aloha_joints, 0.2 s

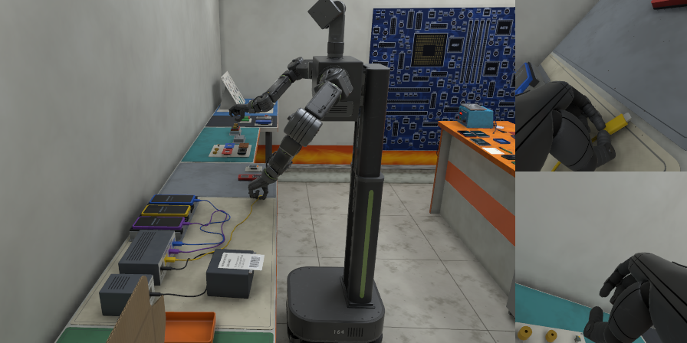R joints 88 76 -123 125 -8 -72 117, 504 -377 198, 50 -20 -84, 73 -41 54, 7, tips 15 25 91, 15 53 92, 6 37 62, -8 34 55, -18 33 50. L joints 62 64 -121 122 -7 -43 97, 355 209 5, -2 -7 -100, -96 27 0, 0, tips 15 -31 90, 16 -44 91, 5 -37 57, -8 -34 51, -17 -33 46. Torso joints 817. Base. Camera 291 1730 681, 4 -94 -34, -100 -4 -1
[1.075, 1.112, -2.108, 2.124, -0.122, -0.751, 1.692, 0.00, 0.015, -0.031, 0.090, 0.016, -0.044, 0.091, 0.005, -0.037, 0.057, -0.008, -0.034, 0.051, -0.017, -0.033, 0.046, 1.535, 1.332, -2.139, 2.181, -0.140, -1.263, 2.043, 0.09, 0.015, 0.025, 0.091, 0.015, 0.053, 0.092, 0.006, 0.037, 0.062, -0.008, 0.034, 0.055, -0.018, 0.033, 0.050, 0.817, 0.000, 0.000, 0.000]

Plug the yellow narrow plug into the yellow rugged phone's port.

[1.172, 1.182, -2.115, 2.247, -0.009, -0.835, 1.670, 0.00, 0.016, -0.035, 0.088, 0.017, -0.041, 0.089, 0.005, -0.037, 0.057, -0.008, -0.034, 0.051, -0.017, -0.034, 0.046, 1.535, 1.333, -2.139, 2.181, -0.139, -1.263, 2.042, 0.09, 0.015, 0.025, 0.091, 0.015, 0.054, 0.092, 0.006, 0.037, 0.062, -0.008, 0.034, 0.055, -0.018, 0.033, 0.050, 0.817, 0.000, 0.000, 0.000]
